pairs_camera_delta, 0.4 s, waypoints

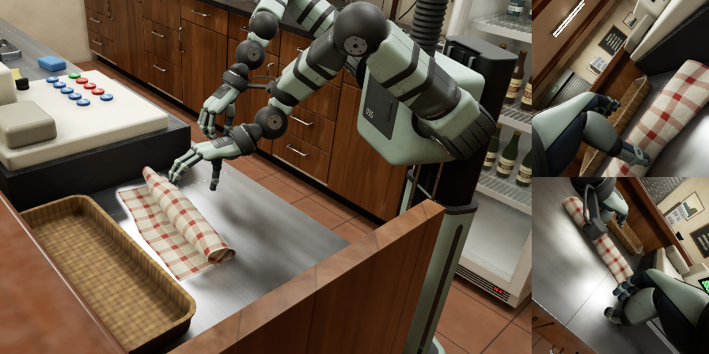R -111 -102 1196, -6 86 50, -75 29 -59, 22, tips 13 22 104, 18 56 106, 3 57 105, -10 57 102. L -149 9 1028, -46 85 26, 78 24 58, 81, tips 13 10 103, 18 -87 105, 3 -89 106, -11 -90 103. Base. Camera 632, 7 -86 -51

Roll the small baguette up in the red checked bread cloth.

R: position x=-1 y=+0 z=+0 grip=+1 thumb thumb_x=+0 thumb_y=+0 thumb_z=+0 index index_x=+0 index_y=+0 index_z=+0 middle middle_x=+0 middle_y=+0 middle_z=+0 ring ring_x=+0 ring_y=+0 ring_z=+0 | L: position x=-11 y=+43 z=+11 rotation rx=+2.9 ry=-3.2 rz=-7.3 thumb thumb_x=+0 thumb_y=+0 thumb_z=+0 index index_x=+0 index_y=-2 index_z=+0 middle middle_x=+0 middle_y=+1 middle_z=+0 ring ring_x=+0 ring_y=+0 ring_z=+0 | base forward=+0 left=+0 turn_left=+0.0
